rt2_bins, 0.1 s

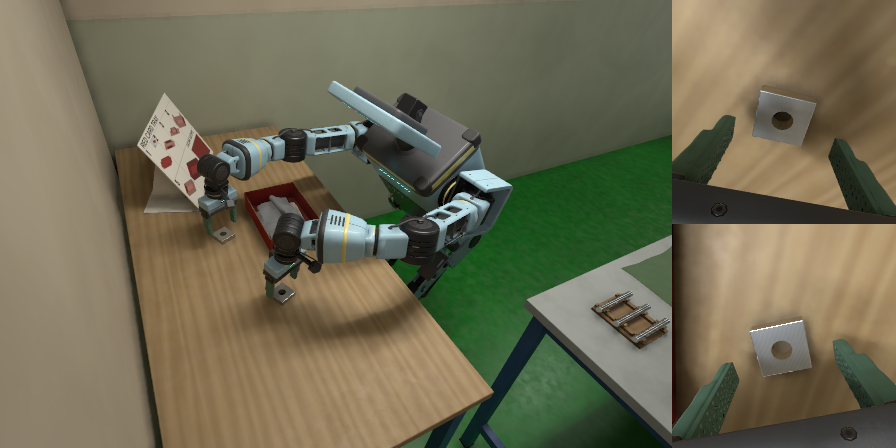R 718 -191 858, 0 0 -100, 95 31 0, 84. L 667 127 856, 4 -14 -99, 95 32 0, 83. Base. Camera 998 805 1688, -46 -63 -63, -83 55 6

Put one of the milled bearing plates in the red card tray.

0 128 128 127 128 128 128 61 128 128 127 128 128 128 62 128 128 128
